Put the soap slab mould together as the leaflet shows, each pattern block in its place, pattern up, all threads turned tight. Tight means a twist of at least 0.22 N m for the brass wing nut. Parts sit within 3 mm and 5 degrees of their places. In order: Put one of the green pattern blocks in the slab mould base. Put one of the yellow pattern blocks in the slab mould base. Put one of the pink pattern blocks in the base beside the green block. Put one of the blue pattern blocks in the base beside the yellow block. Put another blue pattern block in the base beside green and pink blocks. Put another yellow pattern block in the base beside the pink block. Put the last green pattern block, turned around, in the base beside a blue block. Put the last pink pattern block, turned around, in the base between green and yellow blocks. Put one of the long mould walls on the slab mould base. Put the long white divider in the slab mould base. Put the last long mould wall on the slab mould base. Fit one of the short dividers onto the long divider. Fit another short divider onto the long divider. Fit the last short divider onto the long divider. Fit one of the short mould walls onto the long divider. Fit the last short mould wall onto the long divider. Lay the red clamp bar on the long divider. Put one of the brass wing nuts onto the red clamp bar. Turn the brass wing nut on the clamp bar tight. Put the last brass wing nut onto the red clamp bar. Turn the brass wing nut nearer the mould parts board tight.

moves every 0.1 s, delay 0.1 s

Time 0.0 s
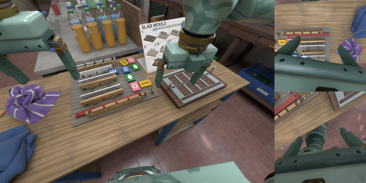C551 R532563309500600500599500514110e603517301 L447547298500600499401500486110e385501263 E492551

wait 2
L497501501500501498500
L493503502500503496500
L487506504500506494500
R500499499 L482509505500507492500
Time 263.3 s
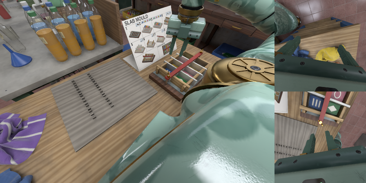C554 R541565347500600500595500467030e606531323 L382579146500600500403500477110e447523112 E452554

hold
hold
hold
hold
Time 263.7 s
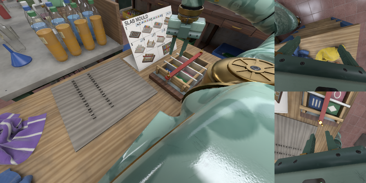C554 R541566347501600500594500467030e606531323 L382579146500600500403500477110e447523112 E452554

hold
hold
hold
hold
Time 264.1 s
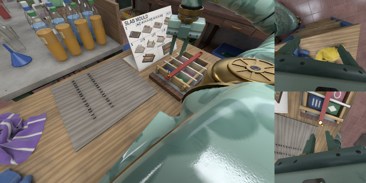C554 R541566347501600500594500467030e606531323 L382579146500600500403500477110e447523112 E452554

done
